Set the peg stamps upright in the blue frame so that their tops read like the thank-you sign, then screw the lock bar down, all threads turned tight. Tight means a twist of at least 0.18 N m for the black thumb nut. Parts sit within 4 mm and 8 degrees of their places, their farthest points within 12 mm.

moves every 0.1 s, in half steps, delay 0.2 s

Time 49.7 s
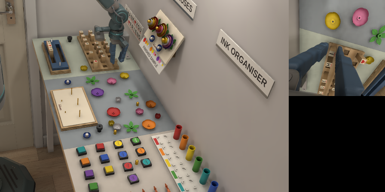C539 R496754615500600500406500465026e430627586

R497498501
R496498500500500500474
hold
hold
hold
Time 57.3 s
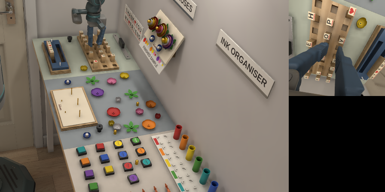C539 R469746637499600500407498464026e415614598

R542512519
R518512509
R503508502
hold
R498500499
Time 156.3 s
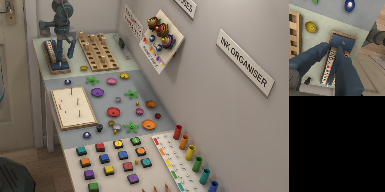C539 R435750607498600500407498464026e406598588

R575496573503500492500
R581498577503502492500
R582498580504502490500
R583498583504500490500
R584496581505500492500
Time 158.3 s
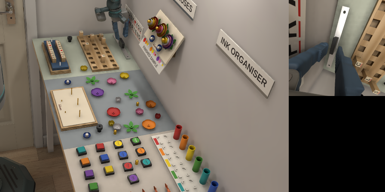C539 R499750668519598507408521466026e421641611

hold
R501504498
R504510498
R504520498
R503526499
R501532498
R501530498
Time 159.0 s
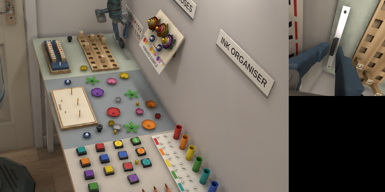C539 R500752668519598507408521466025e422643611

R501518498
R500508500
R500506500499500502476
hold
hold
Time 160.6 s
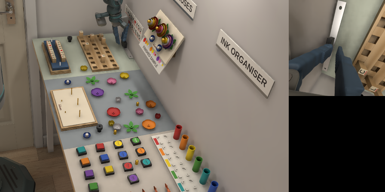C539 R500756668520598508409522466024e423647611

R499510497
R499502497
R499486497
R499466497
R501454498
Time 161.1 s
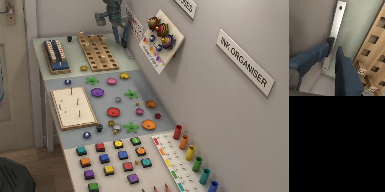C539 R500756668520598508409522466024e422646611

R501454498
R501472498
R503490499
R503498499
R501500498
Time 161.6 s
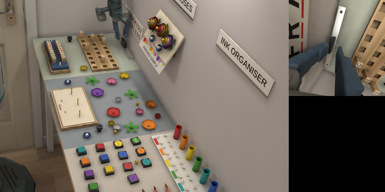C539 R500750668519598507408520466024e422642610

hold
hold
hold
R492492497
R483486494
R477480495503506499500
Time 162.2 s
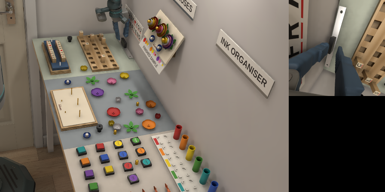C539 R500750668520598508408521466024e422642610

R475482494504512500500
R485486498506518499500
R493492503507526500500
R498494506510532499500
R498496506511536498500
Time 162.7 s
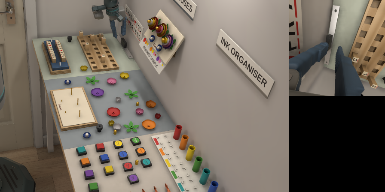C539 R496747667521597509406522473026e419635610

R497496505511538498500
R496494507514538497500
R498494506514536497500
R498494506513536499500
R501496506513536499500
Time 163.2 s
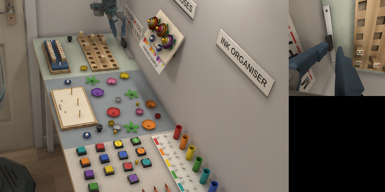C539 R496746669525596510403525507026e418633610

R501496506514536500500
R501496506515536498500
R502496508515536498500
R500498507514536500500
R501498506516536501500
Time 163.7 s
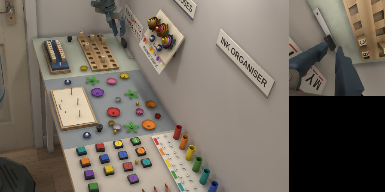C539 R496746671531594513412523541026e417632611

R501498506515536498500
R503498507515536498540
R504500509516536501540
R506502509517536499540
R508504510517536499539
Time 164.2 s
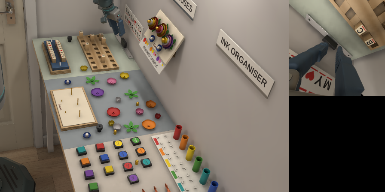C539 R497746673536592514430516570026e416632612

R508506510517534499500
R509506508516530501500
R507506507514526500500
R505512503510518499500
R502520501506510499500
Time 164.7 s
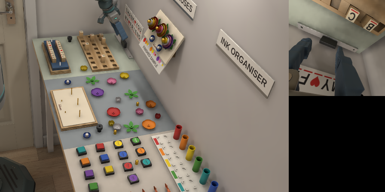C539 R500748676540590516456504589068e416635614

R500518500503504499500
R498510499
hold
R498500496
hold
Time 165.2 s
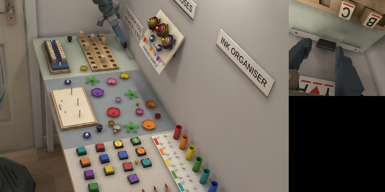C539 R501752677542589516464500593068e416638615

hold
hold
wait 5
R502504497
R507514497
R509522496
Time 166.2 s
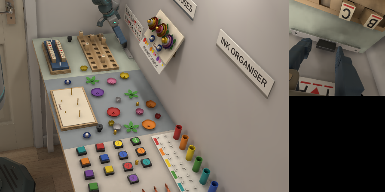C539 R501753677542589516464500593068e416639615

R509522496
R505520496
R502512497
R498508496
hold
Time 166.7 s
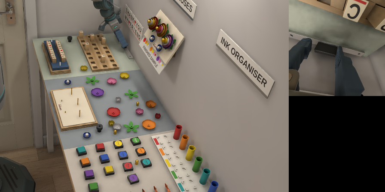C539 R503758677542589516464500593068e418644615

hold
hold
R498496499500500500482
hold
hold
hold
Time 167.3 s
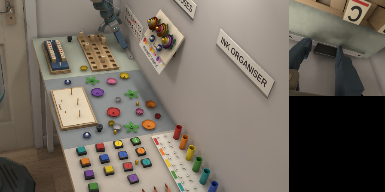C539 R503759676542589516464500593064e419645615

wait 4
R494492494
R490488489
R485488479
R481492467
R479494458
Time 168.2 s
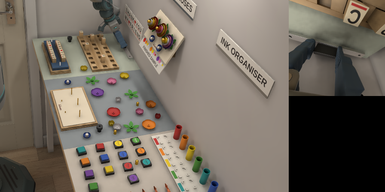C539 R502759676542589516464500593060e418643615

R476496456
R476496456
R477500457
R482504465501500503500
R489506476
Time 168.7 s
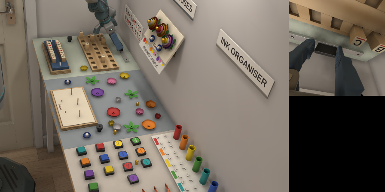C539 R497758666543589517464500593061e417634611

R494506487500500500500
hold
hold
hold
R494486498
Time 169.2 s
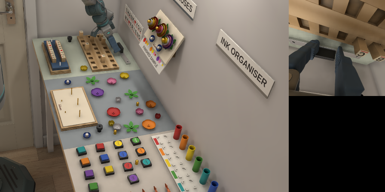C539 R495759661542589517464499593050e418632609

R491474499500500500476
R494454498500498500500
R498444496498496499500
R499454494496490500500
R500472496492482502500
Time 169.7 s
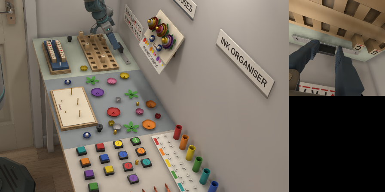C539 R494753661542589517463500593044e416628609

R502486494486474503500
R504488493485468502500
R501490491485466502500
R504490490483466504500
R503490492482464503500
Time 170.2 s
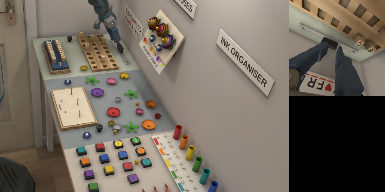C539 R495748660537591516444508583026e416624606

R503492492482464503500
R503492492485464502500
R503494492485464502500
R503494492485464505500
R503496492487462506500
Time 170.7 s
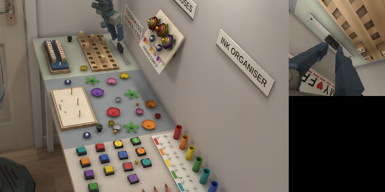C539 R496746658529595513421516559026e417625605

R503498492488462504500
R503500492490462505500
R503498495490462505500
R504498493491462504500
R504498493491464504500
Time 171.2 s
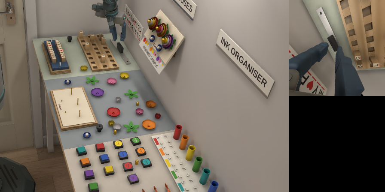C539 R497746657521597512405517527026e420628604

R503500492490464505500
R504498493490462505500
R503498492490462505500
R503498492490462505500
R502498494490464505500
